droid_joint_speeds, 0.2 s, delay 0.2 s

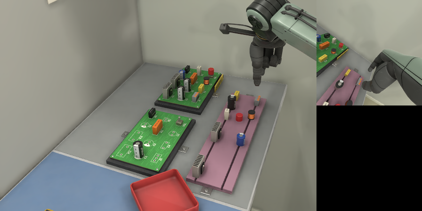R joints 21 -8 114 -33 -89 61, 403 -235 111, 0 0 -100, 5 -100 0, 23, tips 19 27 149, 19 86 150, 8 52 90, -14 48 79. Torso joints 759. Base. Camera 217 639 603, 43 -71 -56, -87 -48 -7

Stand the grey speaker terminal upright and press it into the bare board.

[0.00, 0.00, 0.02, 0.00, -0.01, -0.01, 0.80, 0.000, 0.000, 0.000, 0.000, 0.000, 0.000, 0.000, 0.000, 0.000, 0.000, 0.000, 0.000, -0.081, 0.000, 0.000, 0.00]
